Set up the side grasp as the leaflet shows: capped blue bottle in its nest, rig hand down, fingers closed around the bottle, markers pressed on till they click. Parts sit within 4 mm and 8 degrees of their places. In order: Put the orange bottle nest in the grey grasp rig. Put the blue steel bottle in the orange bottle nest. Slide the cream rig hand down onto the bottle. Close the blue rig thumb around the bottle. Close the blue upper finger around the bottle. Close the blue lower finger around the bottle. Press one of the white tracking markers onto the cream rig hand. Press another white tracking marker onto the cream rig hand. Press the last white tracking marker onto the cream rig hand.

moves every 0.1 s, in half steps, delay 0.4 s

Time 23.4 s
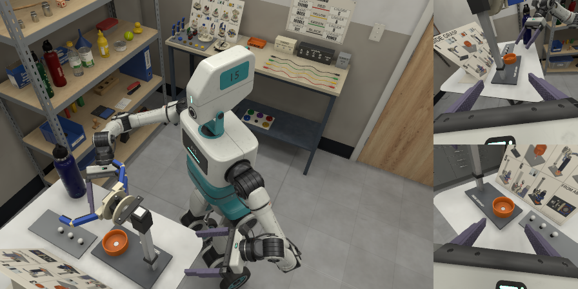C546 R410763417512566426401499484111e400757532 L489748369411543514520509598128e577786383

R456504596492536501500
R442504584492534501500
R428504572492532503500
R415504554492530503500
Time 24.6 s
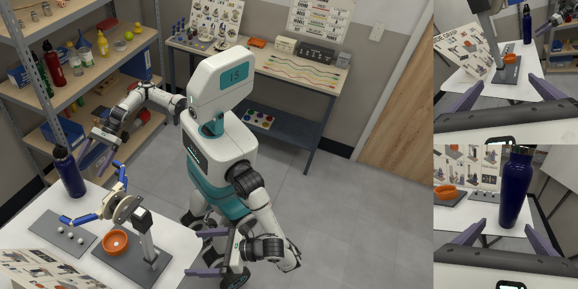C546 R375765463459550424412500548111e419751585 L489748369411543514520509598128e577786383

R482502464
R477506455
R475506453
R475504457
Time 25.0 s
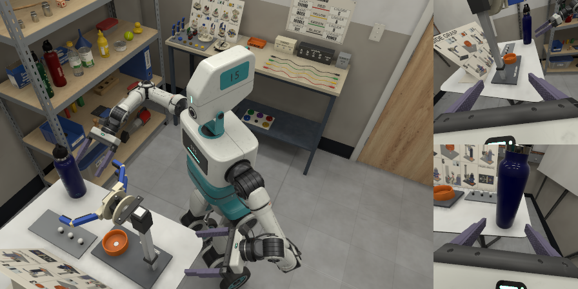C546 R374765464457550425413500549111e420751585 L489748369411543514520509598128e577785383

R478502463
R483504470
R488502477
R489502483
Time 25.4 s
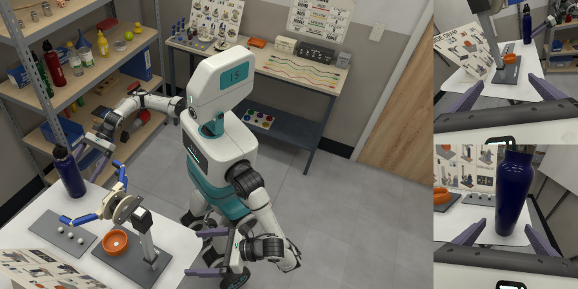C546 R369766455457550425413500549111e413758574 L489748369411543514520509598128e577785383

R492502485
R495502491
hold
hold
